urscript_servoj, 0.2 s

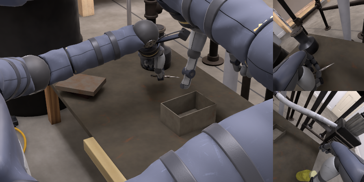R joints 115 11 -81 100 -102 98 -93, 493 51 308, 0 0 -100, 100 0 0, 96, tips 15 -12 123, 21 106 124, 4 106 125, -13 107 122, -28 104 102. L joints 51 48 -34 70 26 -77 69, 668 519 38, 15 -6 -99, -50 -86 -2, 0, tips 18 -36 106, 19 -52 108, 6 -43 68, -10 -41 61, -21 -41 55. Torso joints 13. Camera 46 -516 683, 40 77 -50, 88 -47 -2
servoj([2.0004, 0.1942, -1.4152, 1.7383, -1.7873, 1.7142, -1.6314]) # right
rq_move(0) # right
set_thumb([0.015, -0.012, 0.123]) # right
set_index([0.021, 0.106, 0.124]) # right
set_middle([0.004, 0.106, 0.125]) # right
set_ring([-0.013, 0.107, 0.122]) # right
set_little([-0.028, 0.104, 0.102]) # right
servoj([0.8851, 0.8389, -0.5979, 1.2226, 0.4492, -1.3480, 1.2098]) # left
rq_move(255) # left
set_thumb([0.018, -0.036, 0.106]) # left
set_index([0.019, -0.052, 0.108]) # left
set_middle([0.006, -0.043, 0.068]) # left
set_ring([-0.010, -0.041, 0.061]) # left
set_little([-0.021, -0.041, 0.055]) # left
set_torso([0.013])

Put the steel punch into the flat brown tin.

servoj([0.8321, 0.9077, -0.5705, 1.3292, 0.5595, -1.3202, 1.0859]) # left
rq_move(254) # left
set_thumb([0.018, -0.038, 0.105]) # left
set_index([0.019, -0.051, 0.107]) # left
set_middle([0.006, -0.043, 0.069]) # left
set_ring([-0.010, -0.041, 0.060]) # left
